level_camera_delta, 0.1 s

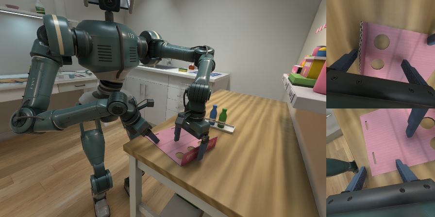R -29 333 524, 51 78 37, 59 0 -81, 74. L 113 325 450, -3 100 3, -59 -4 80, 110. Base. Camera 351, 3 37 93, 100 -7 0

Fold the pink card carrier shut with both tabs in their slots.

R501514500502500503501 L493512506500495500500
